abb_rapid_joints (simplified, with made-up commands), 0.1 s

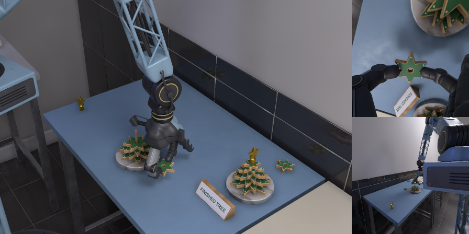R joints 69 44 14 124 -38 16 -34, 338 -434 63, 0 0 -100, 98 21 0, 39, tips 0 -33 158, 30 113 167, 0 30 160, -30 112 167. Torso joints 627. Camera -444 -1141 971, 63 53 -57, 64 -77 -1
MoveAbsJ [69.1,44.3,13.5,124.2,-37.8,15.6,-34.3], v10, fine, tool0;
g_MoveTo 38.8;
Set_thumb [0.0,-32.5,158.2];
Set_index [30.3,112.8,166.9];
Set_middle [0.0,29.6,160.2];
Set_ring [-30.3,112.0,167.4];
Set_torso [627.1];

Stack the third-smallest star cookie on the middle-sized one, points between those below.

MoveAbsJ [69.3,40.1,15.9,126.9,-36.4,17.4,-34.6], v300, fine, tool0;
g_MoveTo 24.1;
Set_thumb [0.0,-30.3,157.4];
Set_index [30.3,115.8,164.3];
Set_middle [0.0,25.3,158.7];
Set_ring [-30.3,115.5,164.3];
